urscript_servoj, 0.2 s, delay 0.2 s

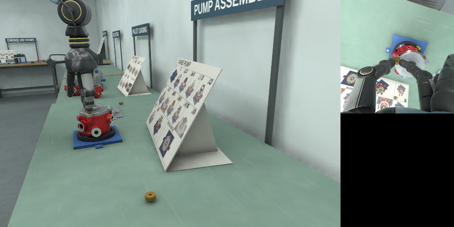R joints 33 20 9 124 -5 35 -116, 527 -221 144, 1 0 -100, -9 100 0, 8, tips 0 -17 176, 30 125 156, 0 14 178, -30 120 161. Torso joints 528. Base. Camera 437 -1064 338, 40 87 -28, 90 -42 -2
servoj([0.5832, 0.3567, 0.1620, 2.1704, -0.0936, 0.6150, -2.0191])
rq_move(241)
set_thumb([0.000, -0.017, 0.176])
set_index([0.030, 0.125, 0.156])
set_middle([0.000, 0.014, 0.178])
set_ring([-0.030, 0.120, 0.161])
set_torso([0.528])
set_base([0.000, 0.000, 0.0000])

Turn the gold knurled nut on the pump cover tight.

servoj([0.4847, 0.3641, 0.0498, 2.1721, -0.0320, 0.5998, -1.6083])
rq_move(243)
set_thumb([0.000, -0.016, 0.176])
set_index([0.030, 0.128, 0.153])
set_ring([-0.030, 0.124, 0.157])
set_base([0.000, 0.000, -0.0001])
